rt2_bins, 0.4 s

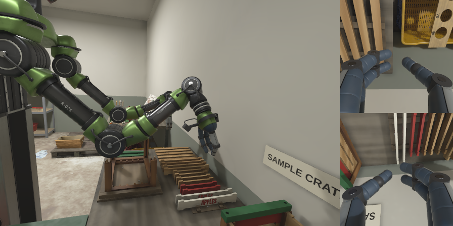R 700 -331 250, 29 4 -96, -3 100 4, 12, tips 0 -15 145, 12 14 146, -12 14 146. L 702 300 162, 8 3 -100, 6 100 4, 17, tips 0 18 145, 12 -16 147, -12 -16 147. Base. Camera 393 -850 490, 26 95 -18, 97 -25 6

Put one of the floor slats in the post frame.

0 128 128 128 128 128 128 229 128 128 128 128 128 128 128 128 128 140 98 72 121 138 135 221 128 128 128 128 128 128 128 128 128 128 128 128
